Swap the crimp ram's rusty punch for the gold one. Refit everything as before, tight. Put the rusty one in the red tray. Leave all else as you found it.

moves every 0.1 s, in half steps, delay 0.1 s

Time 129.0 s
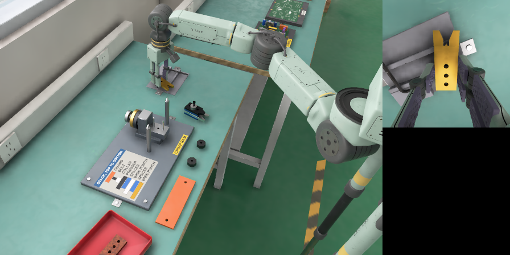C546 R483693502499600500430500428033e567636469

hold
R500492500
R500484500
R500466500
R500454498
R501444492
R502442478500496498500
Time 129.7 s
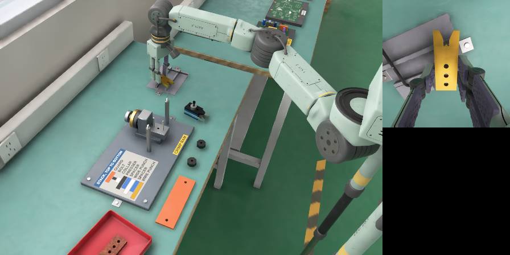C546 R483686502499600500430500428033e567632468

R502438443500492498500
R504436411500486500500
R508436388500482500500
R511438378498480500500
R510442368498480498500
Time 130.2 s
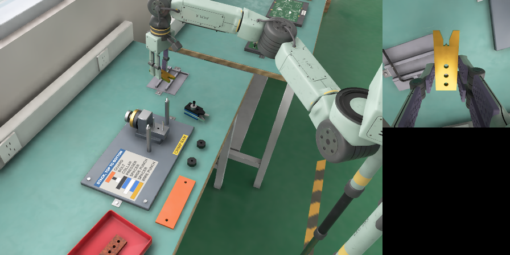C546 R484671483500600501438501421033e573623469

R509452364498480498500
R509468360498480498500
R509486362498480500500
R507502364498480500500e483488490
R508512372498480498500e479490488
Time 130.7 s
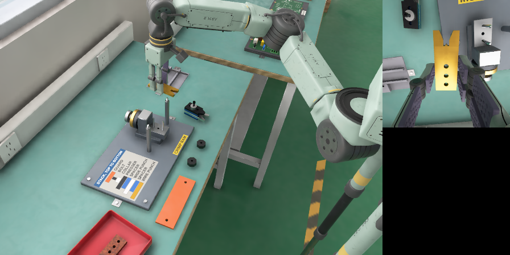C546 R486662448499600501453501412033e573618467

R506520407498484498500e479502492
R504520443498488500500
R499514476
hold
R500500500
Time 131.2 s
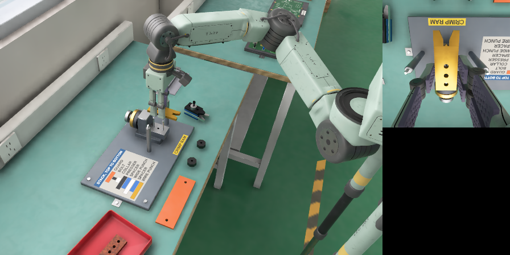C546 R487666431500600500463500407033e570619466

hold
hold
hold
R500506500
R500512500
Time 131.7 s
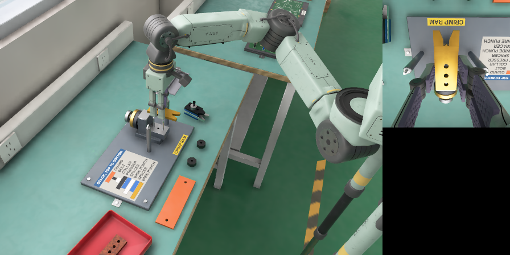C546 R487667431500600500463500407033e570619466

R500524500
R500532500
R500536500
R500532500
R502528500
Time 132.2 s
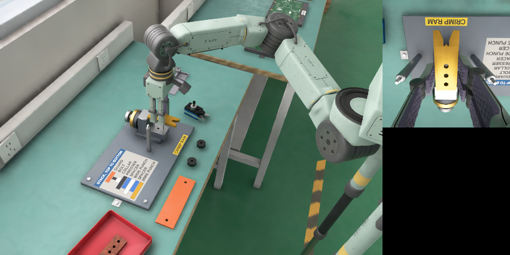C546 R487674431500600500463500407033e570622467

R502526500
R500528500
R500528500
R500526500
R500522500
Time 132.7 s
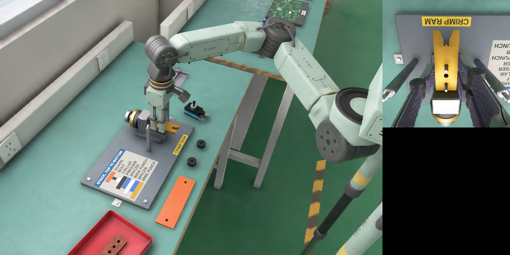C546 R487682431500600500463500407033e570626468

R500518500
R500512500
hold
hold
R500502500500500500512
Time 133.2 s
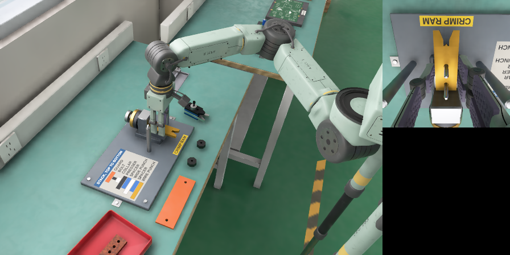C546 R487684431500600500463500407033e570627468

hold
hold
hold
R500498500
R500490500
